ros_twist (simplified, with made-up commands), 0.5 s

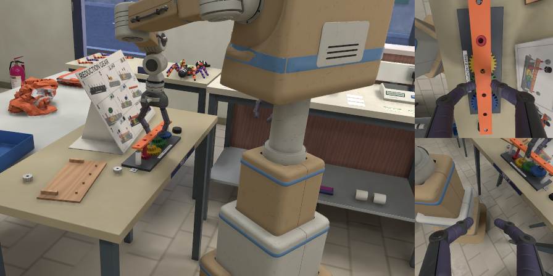R 225 -141 130, -4 64 -77, 100 6 -1, 38, tips 0 -27 146, 0 27 146. L 412 193 74, 0 1 -100, 82 57 0, 22, tips 0 19 145, 0 -20 145. Base. Camera -659 856 594, 70 -59 -39, -62 -78 7

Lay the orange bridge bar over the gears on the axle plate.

right_twist: {linear: {x: 0.000, y: 0.000, z: 0.000}, angular: {x: 0.00, y: 0.00, z: 0.00}}
right_gripper: {position: 0.038}
right_thumb: {thumb_x: 0.000, thumb_y: 0.000, thumb_z: 0.000}
right_index: {index_x: 0.000, index_y: 0.000, index_z: 0.000}
left_twist: {linear: {x: -0.001, y: -0.002, z: -0.020}, angular: {x: -0.02, y: 0.00, z: 0.00}}
left_gripper: {position: 0.008}
left_thumb: {thumb_x: 0.000, thumb_y: 0.000, thumb_z: 0.000}
left_index: {index_x: 0.000, index_y: 0.000, index_z: 0.000}
cmd_vel: {linear: {x: 0.000, y: 0.000}, angular: {z: 0.000}}
